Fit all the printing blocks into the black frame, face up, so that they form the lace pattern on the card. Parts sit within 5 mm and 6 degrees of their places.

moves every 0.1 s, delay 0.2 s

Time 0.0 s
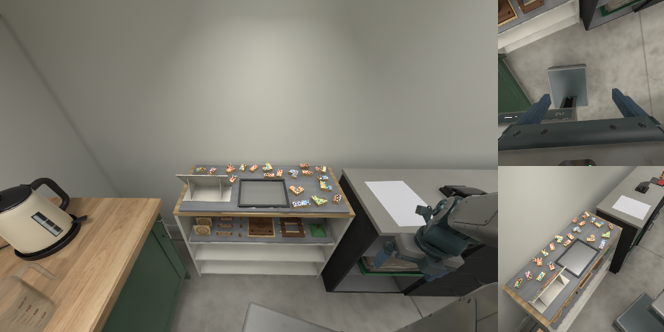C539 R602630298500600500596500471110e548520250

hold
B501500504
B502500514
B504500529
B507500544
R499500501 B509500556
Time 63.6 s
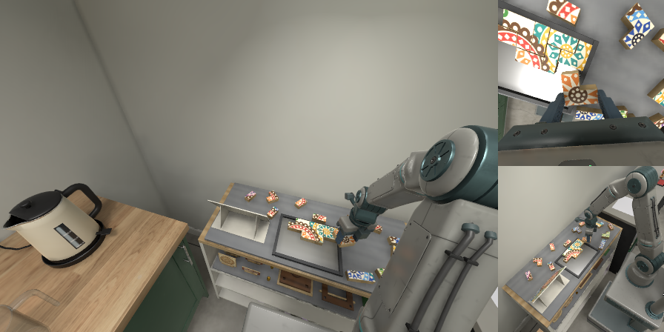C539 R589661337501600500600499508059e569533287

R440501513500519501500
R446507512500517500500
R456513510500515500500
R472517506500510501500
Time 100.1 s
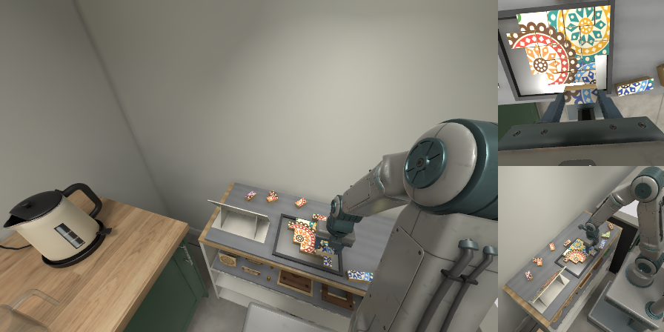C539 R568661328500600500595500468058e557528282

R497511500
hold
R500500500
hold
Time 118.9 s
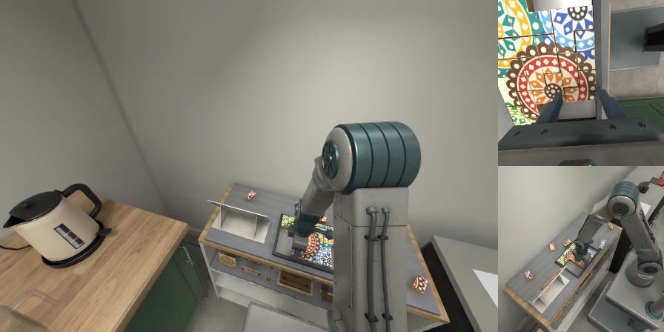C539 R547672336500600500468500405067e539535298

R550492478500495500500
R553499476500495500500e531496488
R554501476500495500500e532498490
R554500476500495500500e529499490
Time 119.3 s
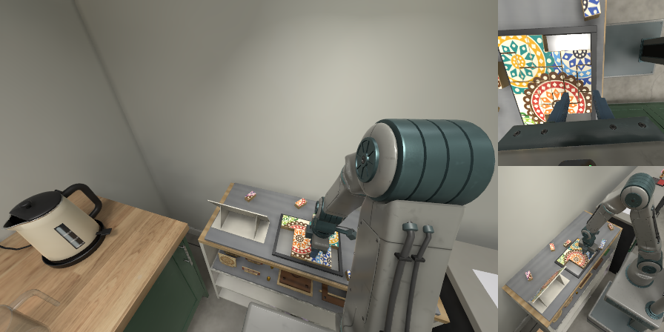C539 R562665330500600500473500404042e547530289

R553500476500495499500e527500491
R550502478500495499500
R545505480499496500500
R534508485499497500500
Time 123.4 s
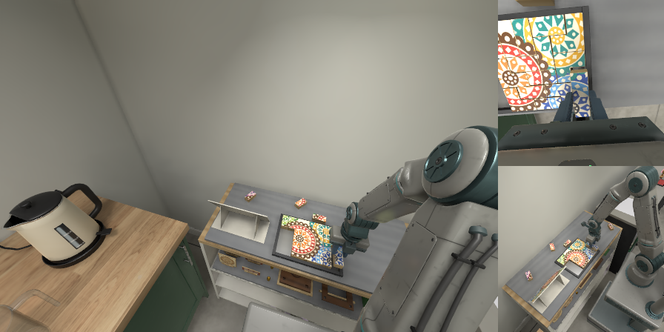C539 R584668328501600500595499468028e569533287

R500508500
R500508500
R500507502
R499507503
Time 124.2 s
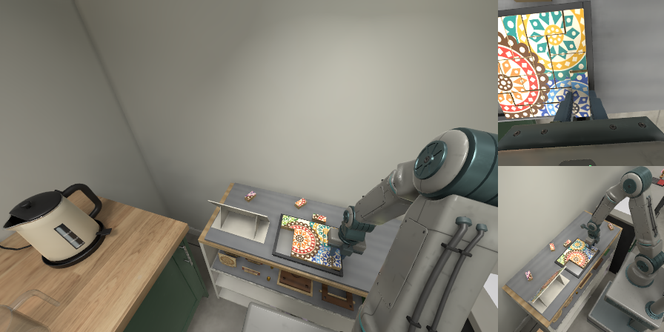C539 R583674329501600500595499468028e571536291

hold
hold
hold
R500500500500500500510
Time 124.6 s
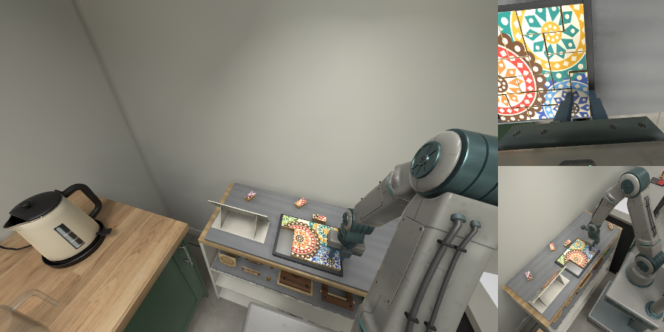C539 R583676328501600500595499468028e572537293

R500500500500500500508
hold
hold
R500493501
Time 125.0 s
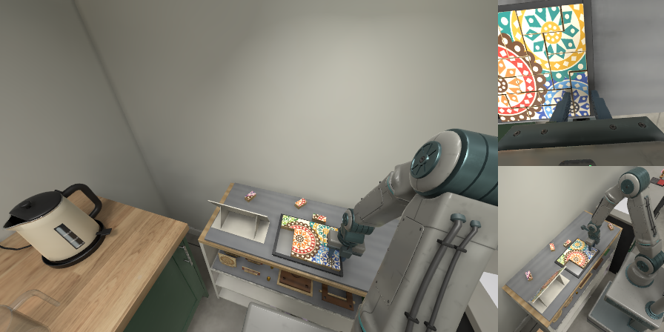C539 R583676328501600500595499468036e572537293

R500482502500498500500
R500476513500487500505
R499479531500470500500
R499487547500457500500
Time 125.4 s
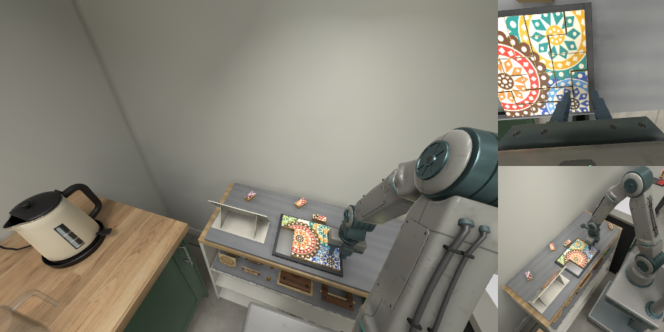C539 R583671329501600500596499471038e571535290

R499495554500451500500e522518516
R498498555500449500500
R498500555500449500500
R498501552500451500500
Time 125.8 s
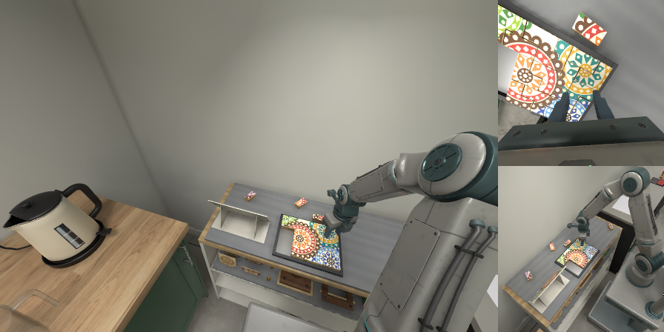C539 R583666349501600500594499533041e575538292

R499504547500456500500
R500507537500466500500
R499511523501478500500
R499510511501488500500
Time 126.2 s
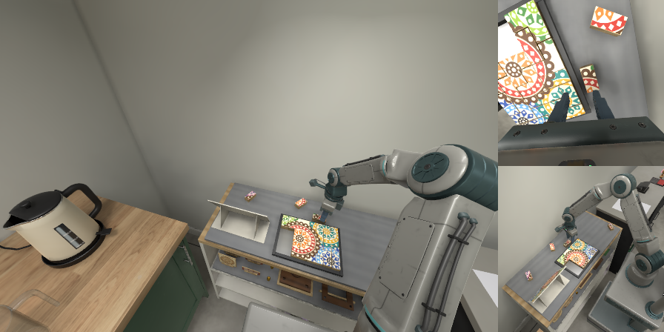C539 R583667370500600499552501585041e584549302

R500505504
hold
hold
hold
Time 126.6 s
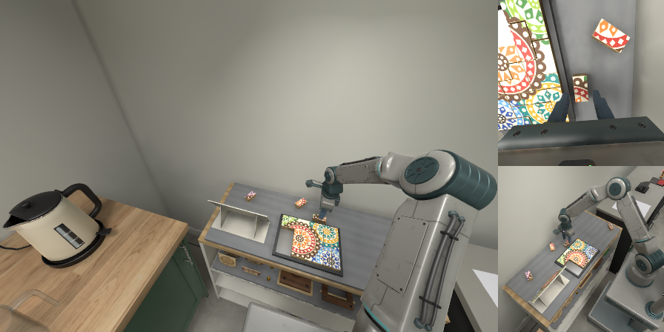C539 R583670374500600500538500592041e587555307

R500509500
R500517500
R499519500
R500514500
R500508499
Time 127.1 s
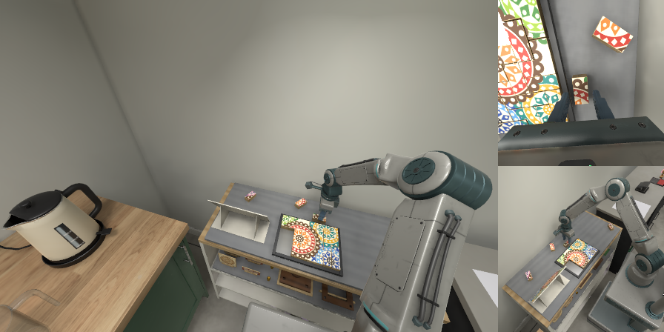C539 R583674374500600500538500592041e588557308

hold
hold
hold
R500500500500500500460
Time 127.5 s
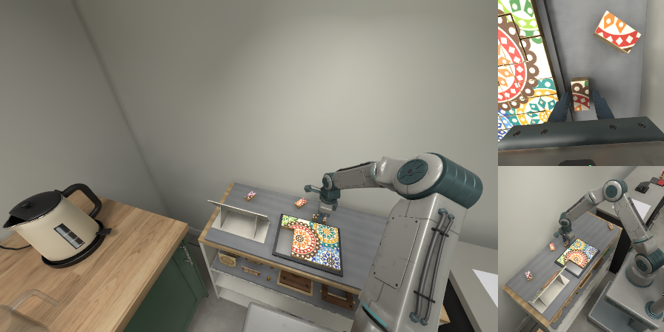C539 R583678374500600500539500592041e588559310

hold
hold
hold
R500493500
R500481500
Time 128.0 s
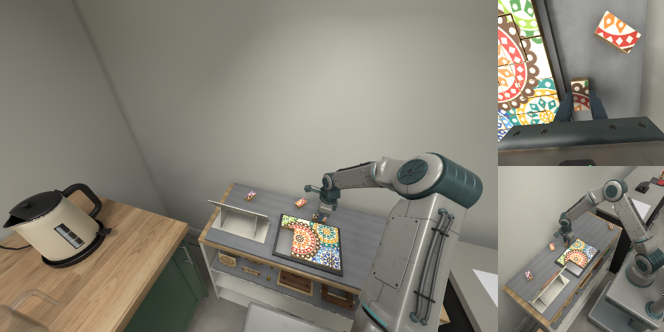C539 R583678374500600500539500592028e588559310

R493468497
R481460492500499500500
R466465486500498500500
R453481480500498500500
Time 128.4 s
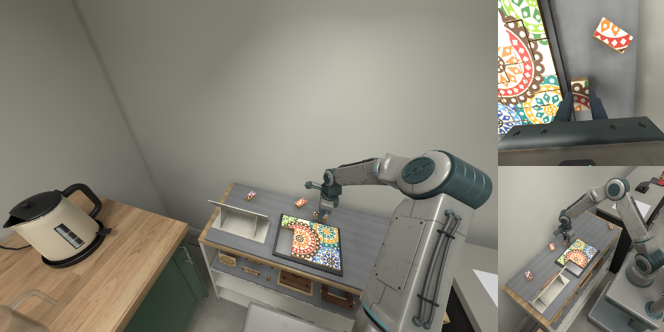C539 R582671374500600500539500592028e586555307

R445495477499497500500
R442500476499497500500
R446503477500497501500
R452509479500498501500
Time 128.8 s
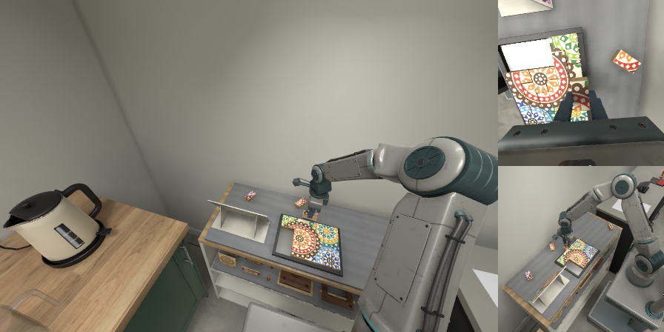C539 R564661367501600500535500593028e576544302

R465514485
R480517492500499500500e494506511
R493514497e500507509
R499507499
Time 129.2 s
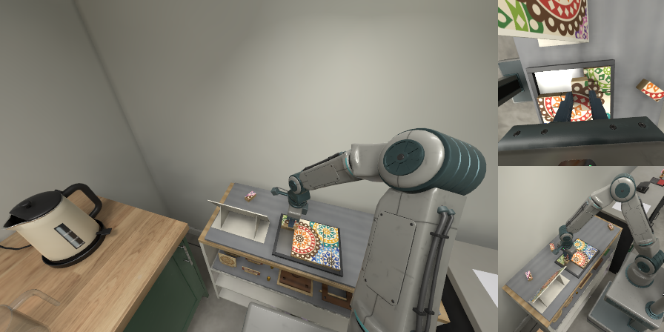C539 R543664359500600500533500594028e567542303

R500501500
hold
hold
hold
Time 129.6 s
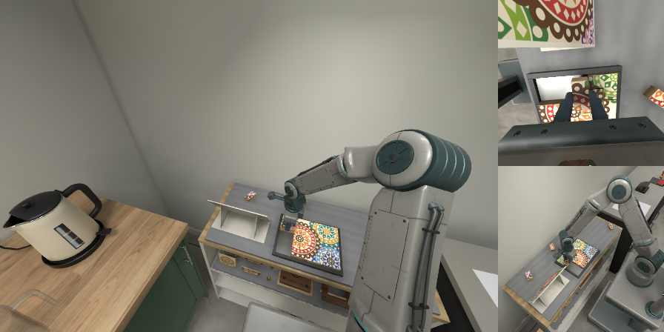C539 R541668358500600500532500595028e567543305

hold
hold
R500500501
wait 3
R501503500
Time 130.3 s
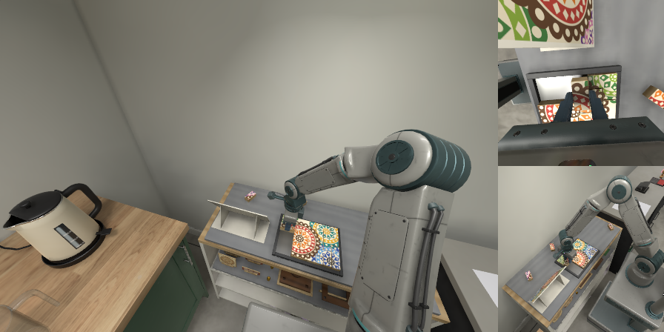C539 R541668358500600500532500595028e567543305

R501507500
R500509500
R500508499
R501507500
R502507500
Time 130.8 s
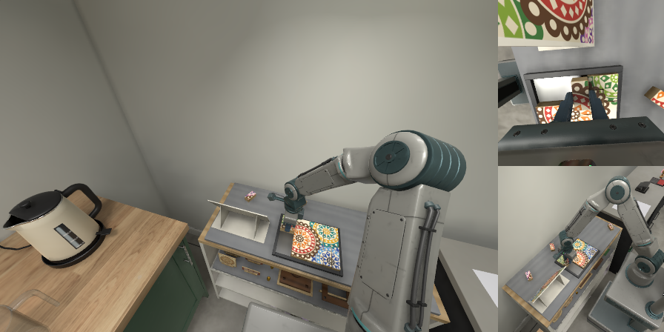C539 R542671358500600500532500595028e567545307

R502506500
R501506500
R500506501
R500505501
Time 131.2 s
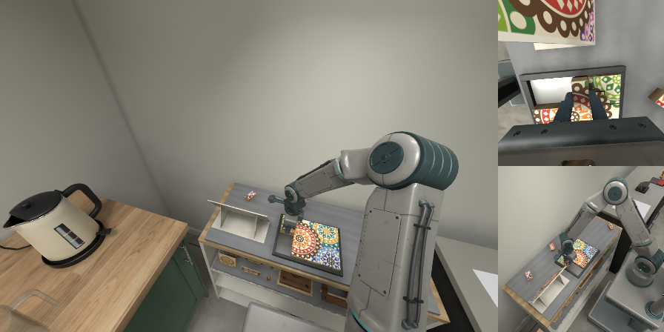C539 R542674358500600500532500595028e567546308

R500503501
hold
hold
hold
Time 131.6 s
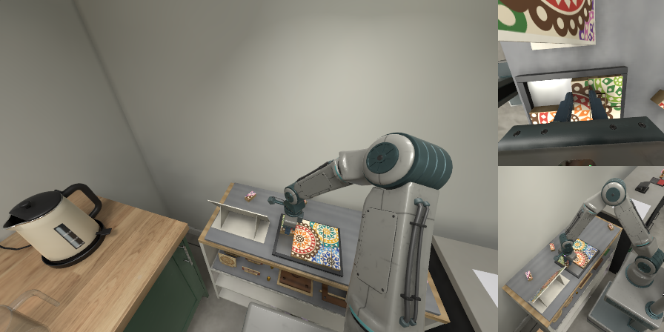C539 R542676358500600500532500595028e567547310

R500500500500500500510
R500500500500500500508
hold
hold
R500492500500499500500
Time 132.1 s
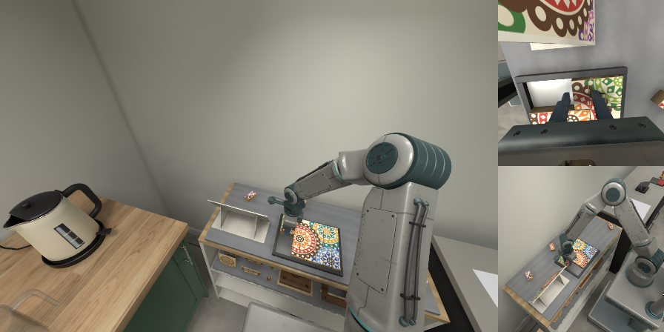C539 R542676358500600500532500595037e566547310

R501479502500498500500
R508474514501490499505
R519479535501476497500
R529489551501465495500
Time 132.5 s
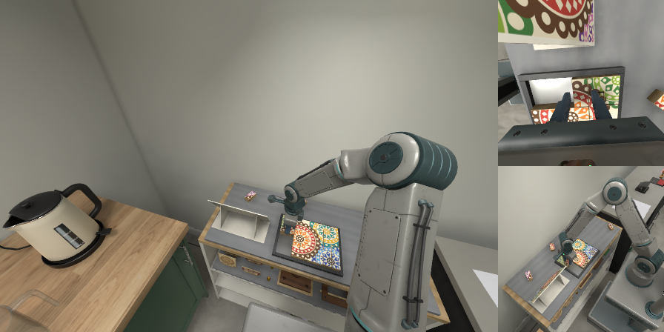C539 R542672359500600500531500595036e567546308

R533496558502460494500
R532500556502461493500
R529503552501464493500
R523508541500471494500
